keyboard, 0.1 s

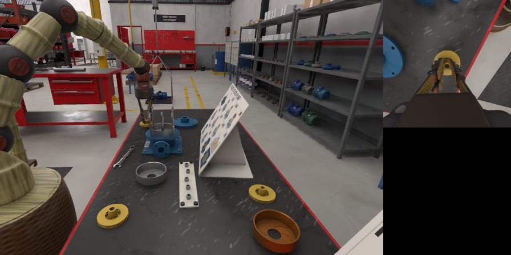R -247 379 1111, 1 100 1, -92 1 -40, 20. Camera 435, 0 36 93, 100 -1 0

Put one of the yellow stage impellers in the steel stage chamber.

> d2 r21 s6 x6
